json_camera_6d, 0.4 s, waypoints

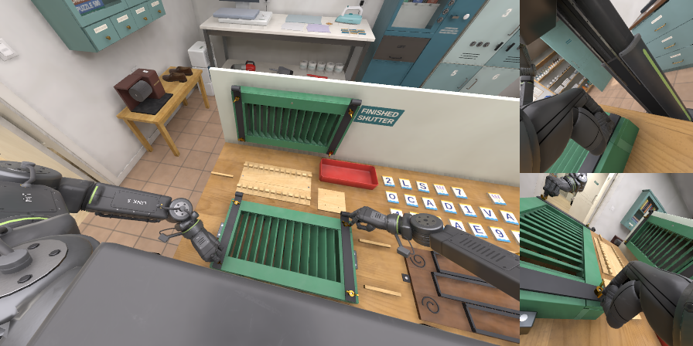R 336 189 635, -28 49 82, -74 -66 15, 0, tips 18 37 68, 14 40 105, 5 36 62, -8 34 56, -19 32 50. L -153 283 569, 20 70 68, -67 -41 62, 0, tips 18 -37 68, 15 -39 104, 5 -37 62, -9 -34 56, -19 -32 50. Base. Camera 689, 0 -57 -82
{"right": {"position": [0.336, 0.189, 0.635], "rotation": [-0.615, 0.568, -0.547, -0.738, -0.659, 0.147], "gripper": 0.000, "thumb": [0.018, 0.037, 0.068], "index": [0.014, 0.040, 0.105], "middle": [0.005, 0.036, 0.062], "ring": [-0.008, 0.034, 0.056], "little": [-0.019, 0.032, 0.050]}, "left": {"position": [-0.153, 0.283, 0.569], "rotation": [-0.716, 0.579, -0.389, -0.669, -0.414, 0.617], "gripper": 0.000, "thumb": [0.018, -0.037, 0.068], "index": [0.015, -0.039, 0.104], "middle": [0.005, -0.037, 0.062], "ring": [-0.009, -0.034, 0.056], "little": [-0.019, -0.032, 0.050]}, "base": [0.000, 0.000, 0.000]}

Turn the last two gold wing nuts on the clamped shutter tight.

{"right": {"position": [0.330, 0.198, 0.630], "rotation": [-0.849, 0.348, -0.398, -0.473, -0.836, 0.278], "gripper": 0.000, "thumb": [0.019, 0.037, 0.068], "index": [0.015, 0.035, 0.102], "middle": [0.005, 0.036, 0.062], "ring": [-0.009, 0.033, 0.056], "little": [-0.019, 0.032, 0.051]}, "left": {"position": [-0.145, 0.275, 0.575], "rotation": [-0.915, 0.338, -0.219, -0.385, -0.574, 0.723], "gripper": 0.000, "thumb": [0.018, -0.037, 0.068], "index": [0.015, -0.036, 0.103], "middle": [0.005, -0.037, 0.063], "ring": [-0.009, -0.034, 0.056], "little": [-0.019, -0.032, 0.051]}, "base": [0.000, 0.000, 0.000]}
